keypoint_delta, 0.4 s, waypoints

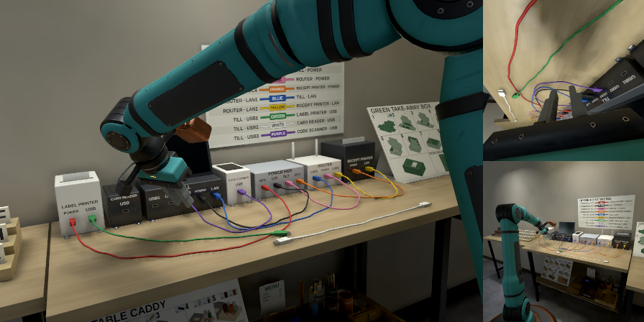R -144 238 799, 31 82 49, -84 -1 54, 22. Camera 330, -1 19 98, 100 5 0

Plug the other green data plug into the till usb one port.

R590501521532500434564500463
